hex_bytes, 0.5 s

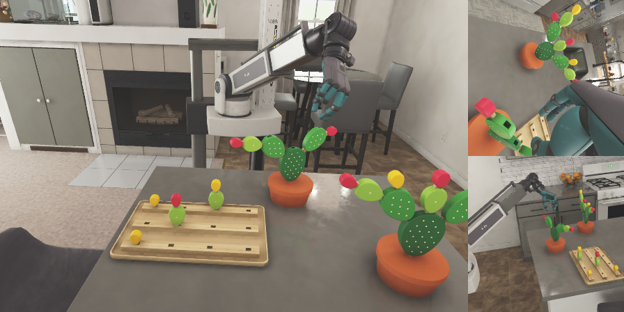R 239 230 771, -46 89 1, 29 16 -94, 33, tips 15 24 122, 24 72 123, 6 72 122, -8 32 78, -18 32 70. Base. Camera 507, 1 43 90, 100 -2 0

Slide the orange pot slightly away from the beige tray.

A53714862619623869A5B800800800800800800800800800800800800800800800800800800
